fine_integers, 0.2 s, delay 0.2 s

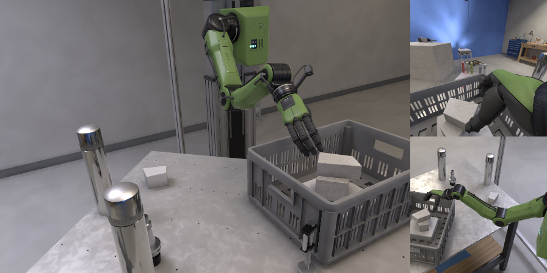R 736 -243 207, 47 32 -83, 70 -70 13, 82, tips 15 -2 125, 21 96 126, 4 95 125, -13 96 121. Camera 1217 -765 529, -84 37 -40, 43 90 -7
73553,-24318,20661,-26611,-11578,-8796,8205,1463,-167,12490,2098,9553,12584,379,9524,12530,-1285,9593,12129

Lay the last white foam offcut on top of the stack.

66808,-31259,23102,-28083,-11489,-10383,8217,1469,-159,12492,2092,9562,12583,384,9573,12528,-1282,9613,12127
